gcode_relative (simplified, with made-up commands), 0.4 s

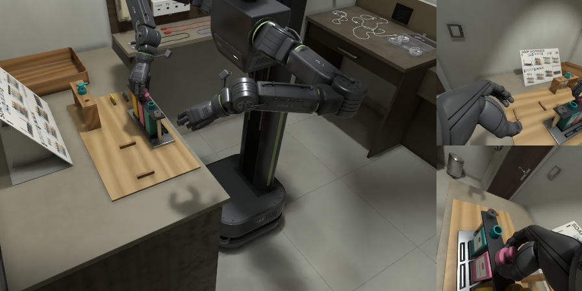R 462 -21 961, 0 -1 -100, 73 69 -1, 25, tips 13 20 104, 20 58 105, 5 58 105, -8 33 54, -18 33 49. L 440 296 1060, 0 -65 -76, -100 -1 0, 36, tips 12 -15 104, 20 -63 106, 5 -63 106, -9 -34 56, -18 -33 50. Base. Camera 818 1045 1698, -41 -63 -66, -86 51 4

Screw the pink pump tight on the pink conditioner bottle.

T1 G91 G1 X-0.3 Y-0.4 Z0.3 A-0.6 B0.0 C-39.1 S10.3
T1 M100 (thumb) -0.1 -0.9 1.1
T1 M100 (index) 0.0 -2.0 0.5
T1 M100 (middle) 0.1 -0.9 0.1
T1 M100 (ring) 0.0 0.0 -1.4
T1 M100 (little) 0.8 0.1 -2.6
